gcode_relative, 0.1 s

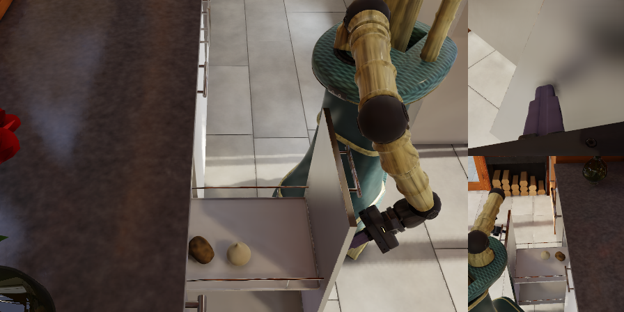R 435 279 211, 73 -43 -53, -7 -82 57, 0. Camera 1060 467 1218, -48 -46 -75, -69 72 1

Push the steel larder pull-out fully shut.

G91 G1 X12.2 Y-10.8 Z0.0 A0.0 B0.0 C0.0 S2.5
